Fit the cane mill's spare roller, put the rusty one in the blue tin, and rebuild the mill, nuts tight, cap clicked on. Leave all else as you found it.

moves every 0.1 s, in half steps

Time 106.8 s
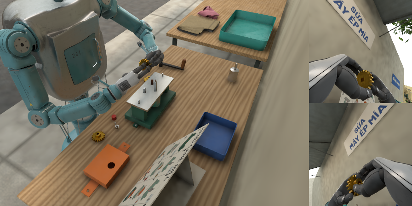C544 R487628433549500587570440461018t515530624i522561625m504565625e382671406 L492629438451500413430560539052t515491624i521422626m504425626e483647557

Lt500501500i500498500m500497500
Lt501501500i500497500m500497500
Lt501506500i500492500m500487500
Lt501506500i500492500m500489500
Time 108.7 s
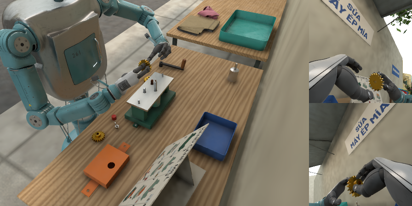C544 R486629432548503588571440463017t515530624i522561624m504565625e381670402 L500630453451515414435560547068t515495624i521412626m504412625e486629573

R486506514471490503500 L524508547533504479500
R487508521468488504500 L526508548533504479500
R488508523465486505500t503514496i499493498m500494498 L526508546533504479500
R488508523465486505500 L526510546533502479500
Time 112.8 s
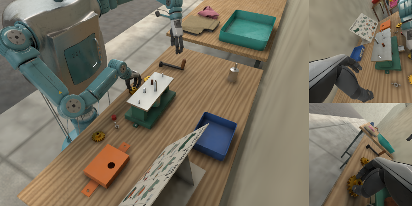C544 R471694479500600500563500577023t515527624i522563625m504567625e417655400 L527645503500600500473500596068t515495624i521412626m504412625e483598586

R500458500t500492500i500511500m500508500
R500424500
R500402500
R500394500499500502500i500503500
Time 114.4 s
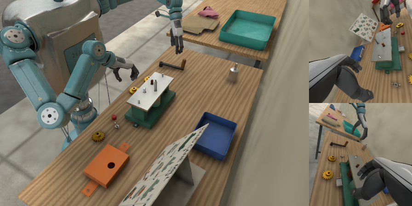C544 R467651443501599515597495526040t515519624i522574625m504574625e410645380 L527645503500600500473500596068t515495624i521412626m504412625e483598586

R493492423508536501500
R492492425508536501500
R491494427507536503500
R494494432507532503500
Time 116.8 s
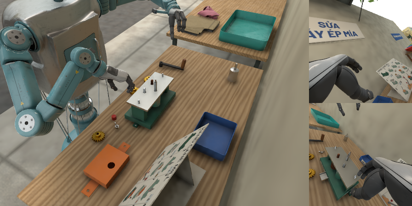C544 R465649423506598521600496493040t515519624i522574625m504574625e396645371 L525610475502563422466574558068t515495624i521412626m504412625e481601587

L556454502471460512500
L560474512480456518500
L559496520489456521500e497502501
L552518526498458525500e494506504
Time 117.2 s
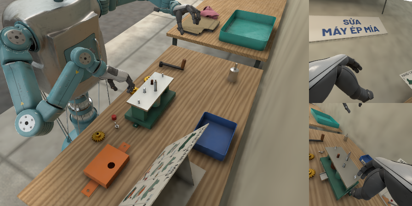C544 R465649423506598521600496493040t515519624i522574625m504574625e396645371 L539606478520554418441573534068t515495624i521412626m504412625e480602588

L542538528509462530500e497508503
L529554529517468533500e497506503
L512566529522476535500e497506503
L497572529526482537500e497504503
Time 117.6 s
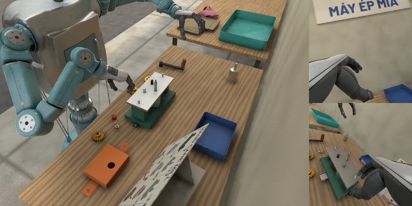C544 R465649423506598521600496493040t515519624i522574625m504574625e396645371 L544616484522567429421555527068t515495624i521412626m504412625e480603589

L480574526528488538500e497504501
L467570523528496536500e497504501
L457564521527502533500e497506501
L452556517526506532500
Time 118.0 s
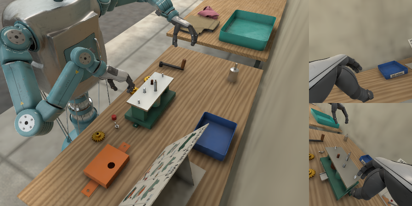C544 R465649423506598521600496493040t515519624i522574625m504574625e396644371 L535634491502585448408522533068t515495624i521412626m504412625e479604589

L453546515523510529500
L453536513520510526500
L458528513516510520500
L468520510513508516500
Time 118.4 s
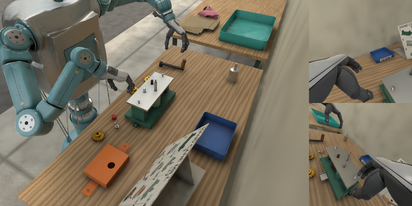C544 R465649423506598521600496493040t515519624i522574625m504574625e396645371 L526641494485590459409503541068t515495624i521412626m504412625e479604589

L478512506509506510500
L490504502504504506500
L497502501
L500500500
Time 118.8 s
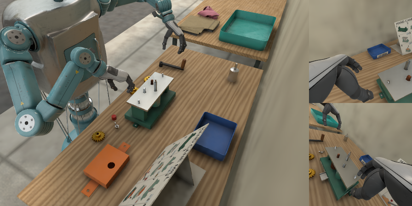C544 R465649423506598521600496493040t515520624i522574625m504574625e396645371 L523643495479591463410497543068t515495624i521412626m504412625e479604589

hold
hold
R510510487506514500500t500495500i499505500m500505500 L493530486t500495500i501503500m500504500
R517520475513528501500t500493500i499507500m500507500 L484560472i501504500m500505500
R520524467515534500500 L480578464t500495500i500504500m500505500
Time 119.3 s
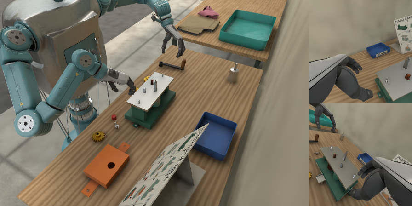C544 R467651421508596525599497483047t515516624i521578625m504578625e394646371 L521649492479591463410497543062t515492624i521414626m504415625e480606588

R522524468515534500500 L480580464t500496500i500504500m500504500
R521524470515532500500 L484576472t500495500m500501500
R520524472513532499500e484512506 L489564480t500484498i500510499m500505499
R520524474513534499500 L493536491t500498500i500502500m500501500
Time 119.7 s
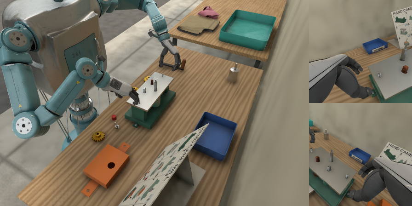C544 R472656414515593533591500459053t515513624i521581625m504581625e390650373 L518665485479591463410497543049t515484624i521420625m505419625e483614583

R517530479513532499500 L497512497t500504500i500499500
R515544491509520499500
R513554501504508500500 Li500498500
R507538503500502500500
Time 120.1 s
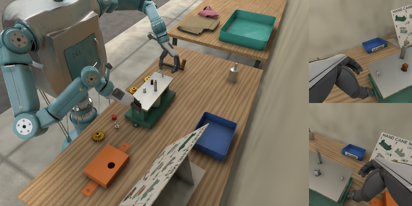C544 R476665412521590537584503446053t515513624i521581625m504581625e387654377 L517667485479591463410497543053t515487624i521419625m505419625e483615583

hold
hold
hold
R505516509 L496516494
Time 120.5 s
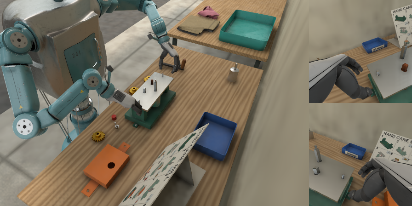C544 R476667412521591537584503445053t515513624i521581625m504581625e387655377 L517667485479591463410497543053t515488624i521419625m505419625e483615583

R510532517 L491532485499500497500
R511534515 L491534485
R508526512 L494526489500500500500
R506516511 L494516489
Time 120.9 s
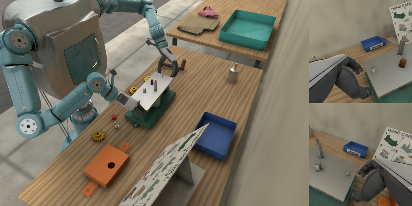C544 R478673415521591537584503445053t515513624i521581625m504581625e387657380 L516673482480591463410498543053t515488624i521419625m505419625e484619581

R507508514 L493508486
R509502515 L491502485
R509500515 L491500485
L496500490
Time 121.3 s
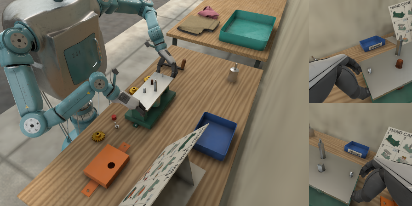C544 R480674418521591536583503445053t513513624i519580625m504581625e389658382 L514674480480591463410497543053t514488624i520419625m505419625e485621579

R502500510i502501501
hold
Rt504499501
R503498508i503501500 L496498494t503500501i502499500
R503490508t505499501 L496490494
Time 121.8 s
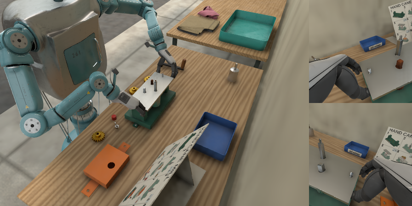C544 R480674418521591536583503445054t513512624i520581625m504581625e389658382 L514674480480591463410497543053t513488624i520419625m505419625e485621579

R502480510i503501500 L496480494t504499501
R502466510t505499500 L496466494
R502456510t506499500i503500500 L496456494i503500500
R503450508 L494452493t505500500
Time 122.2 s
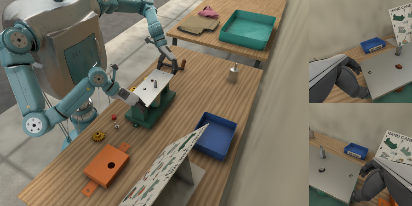C544 R480668418521591536583503445054t513513624i521581625m504581625e391657382 L514668480480591464410497543053t513487625i521418625m505419625e485619579

R503446508t506499500i503500500 L494448493
R502438510t506499500e536478491 L494438493t506500499
R501432509t507499500e541474489 L495430491
R500428506 L494428489t506501500
